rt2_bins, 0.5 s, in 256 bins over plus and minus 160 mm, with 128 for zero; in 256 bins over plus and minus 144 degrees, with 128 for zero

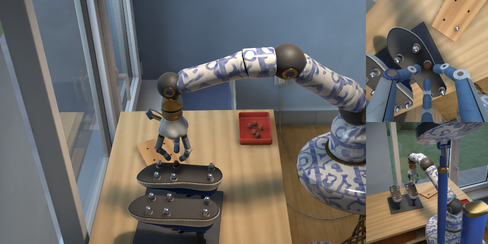R 617 104 207, 1 0 -100, -90 -44 -1, 30, tips 0 -23 146, 20 12 146, -20 12 146. Base. Camera 473 1354 1278, 7 -80 -60, -100 -5 -6

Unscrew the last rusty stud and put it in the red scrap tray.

0 129 126 105 128 128 128 206 128 129 128 126 127 128 129 127 128 128 128 128
